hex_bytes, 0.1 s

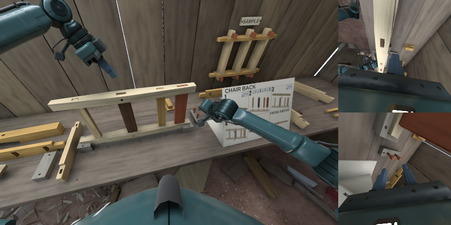R 180 439 477, -10 70 71, -77 -50 39, 42. L -216 220 453, 43 90 10, -24 0 97, 0. Base. Head 0 43. Camera 576, 0 68 73, 100 0 0

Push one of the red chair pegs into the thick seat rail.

7C482C87E84A7A46559DE800800800800800800FFF800800800800800
